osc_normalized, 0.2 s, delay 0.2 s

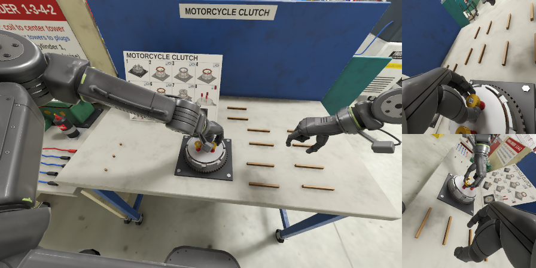R 426 -251 152, 0 0 -100, 34 94 0, 27, tips 13 12 105, 12 66 105, 5 37 62, -8 34 55, -18 33 50. L 450 0 98, 0 -1 -100, -74 67 0, 20, tips 13 -22 105, 20 -56 106, 5 -55 106, -8 -33 55, -18 -33 50. Base. Camera 132 7 508, 66 7 -75, 10 -99 0

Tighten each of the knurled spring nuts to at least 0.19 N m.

[0.000, 0.000, 0.000, 0.000, 0.000, 0.000, 0.34, 0.000, 0.000, 0.000, 0.000, 0.000, 0.000, 0.000, 0.000, 0.000, 0.000, 0.000, 0.000, 0.000, 0.000, 0.000, -0.004, 0.005, -0.005, 0.001, 0.001, -0.276, 0.95, 0.009, -0.085, -0.033, -0.007, 0.066, -0.020, -0.003, 0.058, -0.024, 0.000, 0.001, -0.006, 0.000, 0.000, 0.000, 0.000, 0.000, 0.000]
